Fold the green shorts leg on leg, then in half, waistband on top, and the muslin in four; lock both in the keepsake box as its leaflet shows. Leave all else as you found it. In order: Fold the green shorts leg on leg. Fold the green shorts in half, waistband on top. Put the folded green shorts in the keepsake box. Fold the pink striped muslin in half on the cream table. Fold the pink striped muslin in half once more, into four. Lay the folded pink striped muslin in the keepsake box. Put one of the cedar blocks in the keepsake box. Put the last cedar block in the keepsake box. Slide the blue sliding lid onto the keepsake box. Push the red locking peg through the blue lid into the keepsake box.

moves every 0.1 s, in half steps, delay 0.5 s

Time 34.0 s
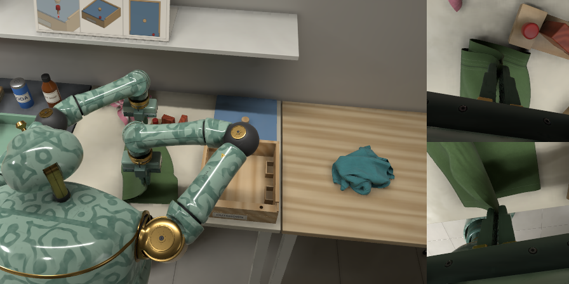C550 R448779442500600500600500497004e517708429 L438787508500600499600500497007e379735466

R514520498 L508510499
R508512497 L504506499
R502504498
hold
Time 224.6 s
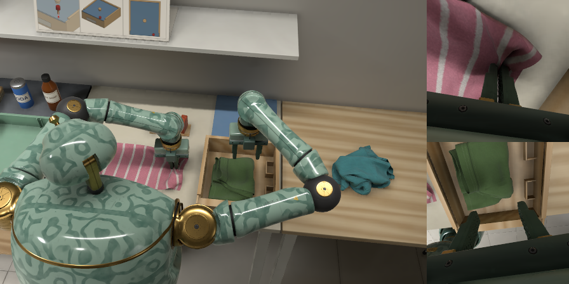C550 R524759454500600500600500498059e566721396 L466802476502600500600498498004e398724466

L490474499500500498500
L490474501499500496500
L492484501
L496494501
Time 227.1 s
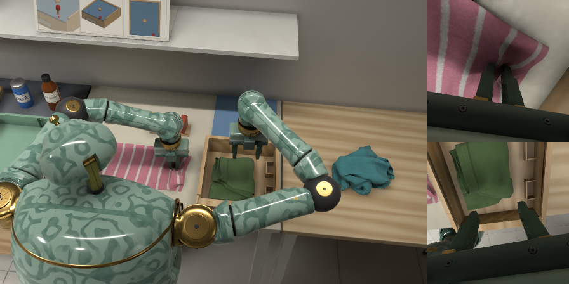C550 R524759454500600500600500498059e566721396 L466802477503600499600497498019e397724467

L498504500500500500508
hold
hold
hold
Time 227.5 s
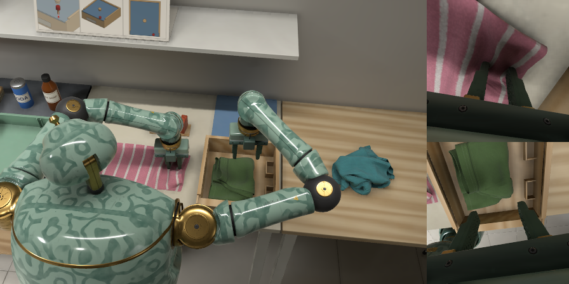C550 R524759454500600500600500498059e566721396 L466802476503600499600497498036e397724467

L500482498
L500460498500504500500
L500458500500512500500
L498470502500520500500
L501478504500524502500
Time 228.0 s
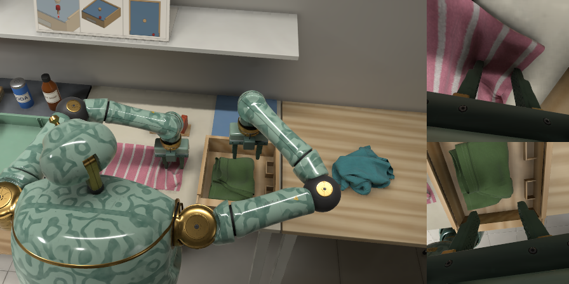C550 R524759454500600500600500498059e566721396 L466802477503600499600497498043e397724466

L501482504500526502500
L501484504500528502500
L501486506500528502500
L501488508500530502500
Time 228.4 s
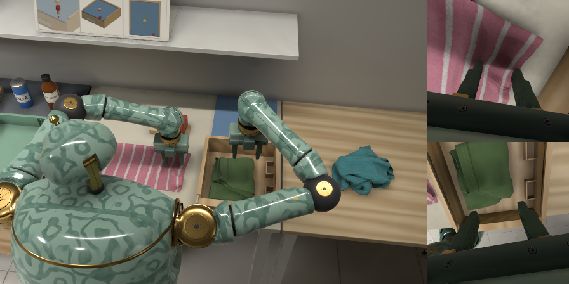C550 R524759454500600500600500498059e566721397 L466796476503600499600497492044e397721466

L501488510502530502500
L501490510502532502500
L503490510500532502503
L503492510498534502500
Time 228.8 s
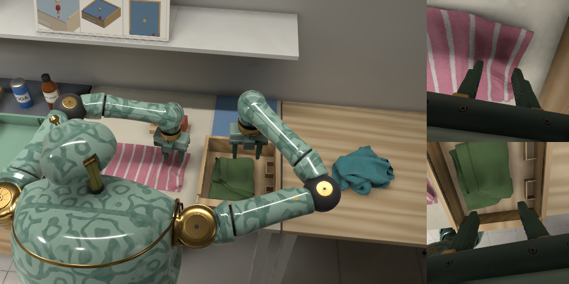C550 R524759454500600500600500498059e566721396 L466792478502600499596498473044e396721466

L503492510498534500500
L506494511498534500500
L506494515498534500500
L508494515498534500500
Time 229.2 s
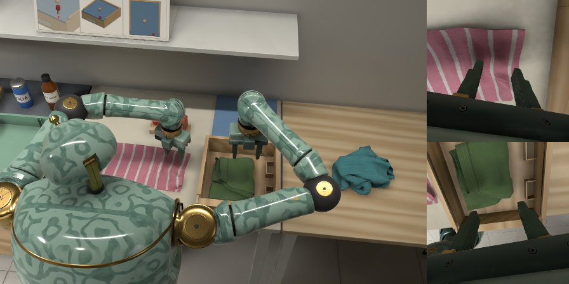C550 R524759454500600500600500498059e566721396 L467790480500600500587500451044e397722466

L508494515498534500500
L508494513498534498500
L506496513498534498500
L506498511500534500500
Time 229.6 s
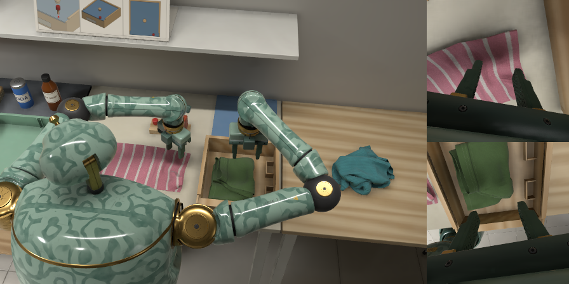C550 R524759454500600500600500498059e566721396 L468789482500600498573499431047e398725466

L505498509500534500500
L505500507498532498500
L503502508498530498500
L503504508498530500500
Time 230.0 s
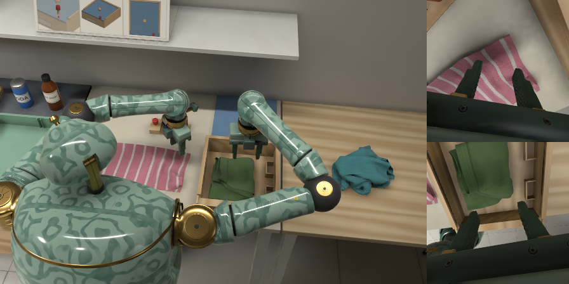C550 R524759454500600500600500498059e566721396 L470788486500600496553497415047e401728465

L503504508498530500500
L503506506498528498500
L503506506498526498500
L503508504498524498500
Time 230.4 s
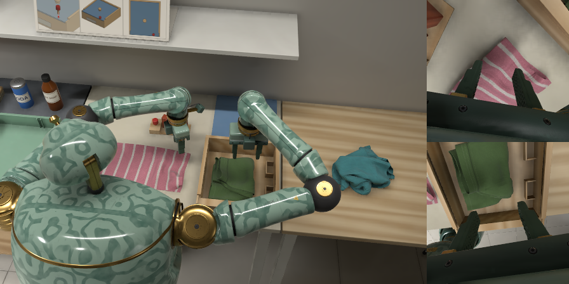C550 R524759454500600500600500498059e566721396 L471788488500600495531496405047e403730464

L503508504500524498500
L501508504500522500500
L500506502498520500500
L500504500
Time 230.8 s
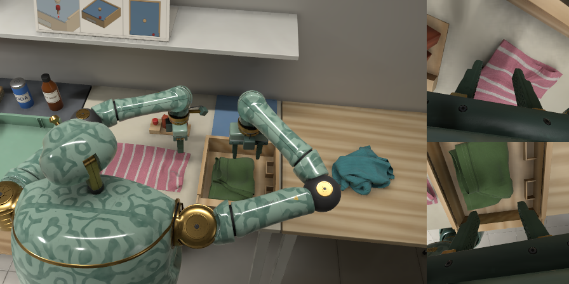C550 R524759454500600500600500498059e566721396 L471789490500600494510494401047e406733463

hold
hold
hold
L505504495502504500500
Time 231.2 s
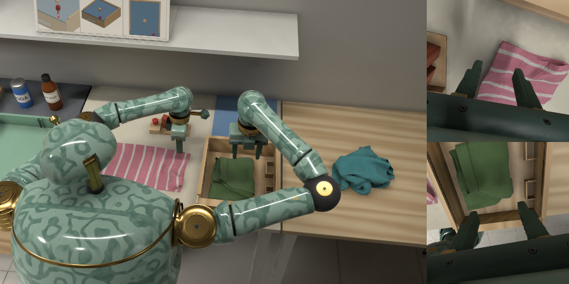C550 R524759454500600500600500498059e566721396 L472791491499600493493493401047e408735462

L511510491500508500500
L514516486500512500500
L513518488500512500500
L509524491500510500500
L507526493500508500500
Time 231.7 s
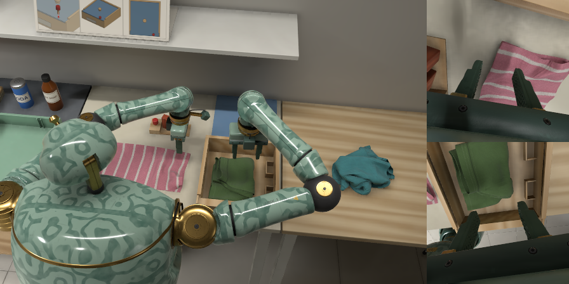C550 R524759454500600500600500498059e566721396 L472791491499600493489493401047e408736462

L505526495
L502524498
L500516498
hold
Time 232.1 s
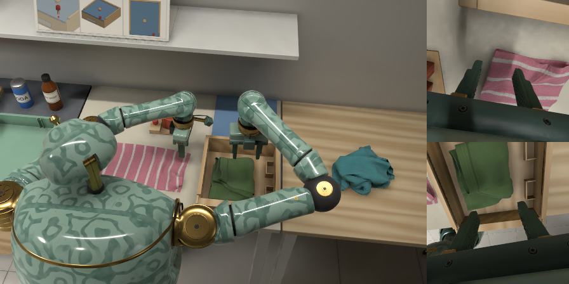C550 R524759454500600500600500498059e566721396 L475795489498600493481493402047e411738460

hold
hold
L500502500
L500506500
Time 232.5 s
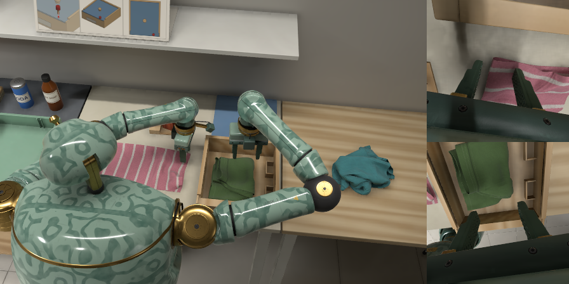C550 R524759454500600500600500498059e566721396 L475801488498600493479493403047e412741459

hold
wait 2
L500502498
hold
L500502498
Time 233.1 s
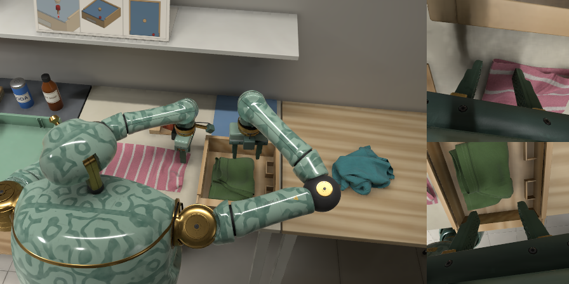C550 R524759454500600500600500498059e566721396 L476802488498600493479493403047e413742459

hold
hold
L500502500
L500504500
hold
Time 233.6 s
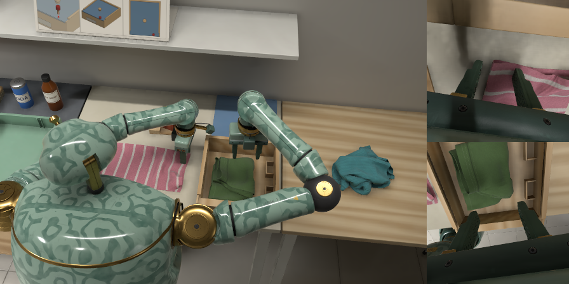C550 R524759454500600500600500498059e566721396 L476802488498600493479493403047e413742459

hold
L499504496498500500497
L497504494496500501493
L497504492494500501500
L497504492494500501495
L497504490494500501500
L496504488494500503494
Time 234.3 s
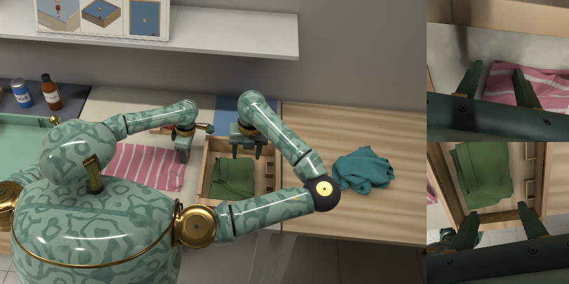C550 R524759454500600500600500498059e566721396 L476802488498600493479493402046e413743459

L496504488494500503500
L496504488494500503493
L496504488492500501500
L496504488492500501496
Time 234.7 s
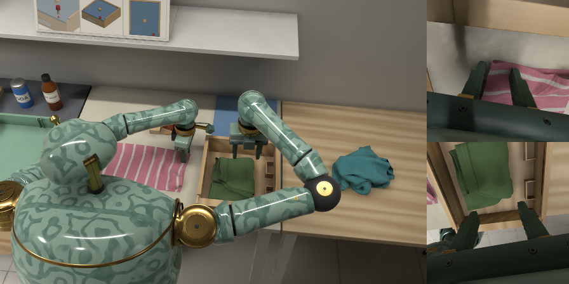C550 R524759454500600500600500498059e566721396 L476802488498600492479491403036e413743459

L496504488494502503500
L496504488494502503495
L496506488
L496506488496500501494
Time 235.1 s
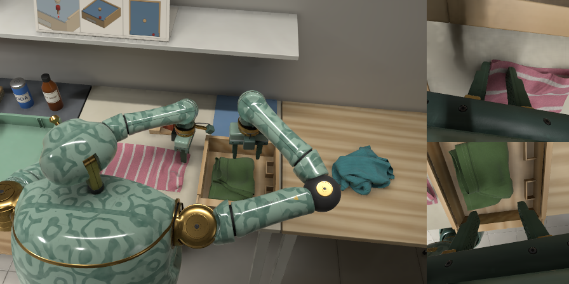C550 R524759454500600500600500498059e566721396 L475802487498599489479489403026e413743459

L496506488
L496504488496500503485
L496504488
L499502490
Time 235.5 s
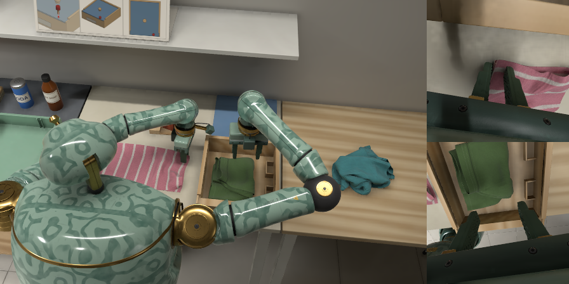C550 R524759454500600500600500498059e566721396 L475802486497599487479486403020e413743458

hold
hold
hold
L497488496500500500500e493486505
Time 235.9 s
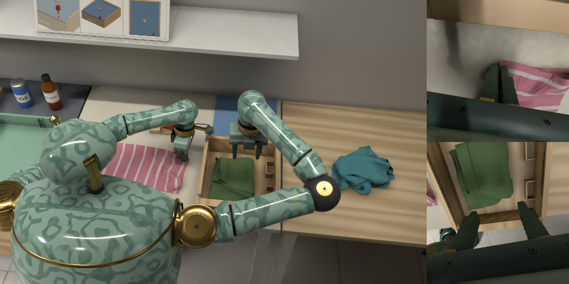C550 R524759454500600500600500498059e566721396 L475803485497599486479485403002e413743459

L495474495502498500500
L492460499506498499500
L490454499506498499500
L488450498506496499500
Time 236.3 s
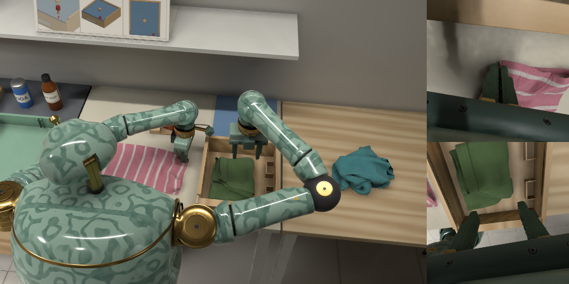C550 R524759454500600500600500498059e566721396 L475802484497599485479485403002e413743459

L486450498506494499500
L482452498506494499500
L480458499506496499500
L480462499506496499500
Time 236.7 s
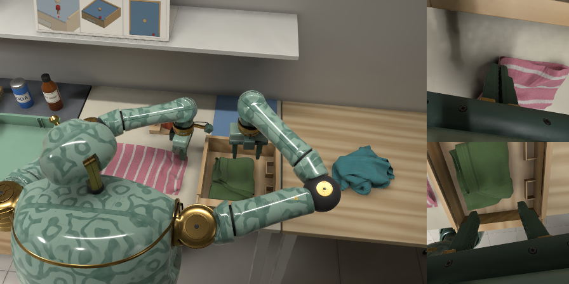C550 R524759454500600500600500498059e566721396 L474797483497599488480487403002e410740461

L482466498504496499500
L488480498502498500500
hold
hold
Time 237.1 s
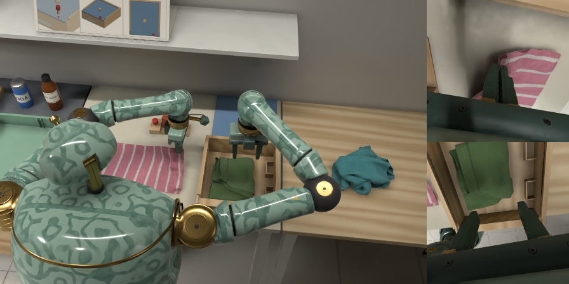C550 R524759454500600500600500498059e566721396 L470787483498600492484492402002e404733464

hold
hold
R488498502501494504503 L494492499
R478498503503486508500 L490484497
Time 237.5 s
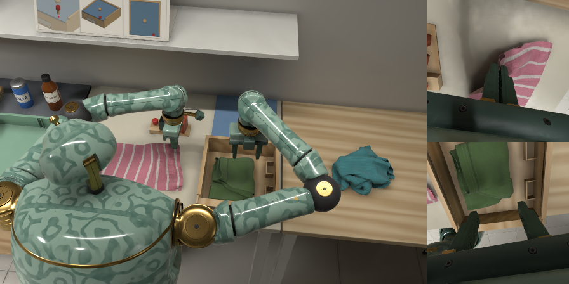C550 R524759454500600500600500498059e566721396 L467781483499600495486495401002e399728466

R472500504503480510500 L486480498502500500500
R472500504503480510500 L485480496
R470498504504480512500 L485480496502498500500
R468498504506478513500 L483478496
R466498504506476513503 L483476496
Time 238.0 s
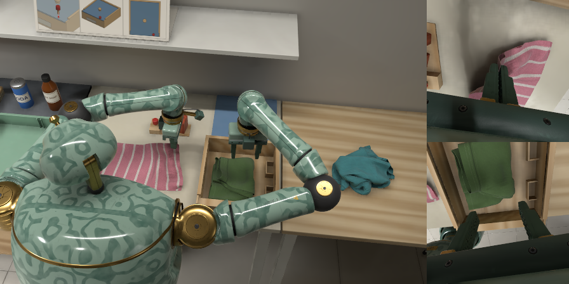C550 R523759454498600500600502501062e566721397 L466780483499600495486495401002e398728467

R466500504506474513500 L481476496
R464500505504474514500 L479476497502500500500
R462500505506474513500 L477476497
R460498505508474515500 L477476495502498500500
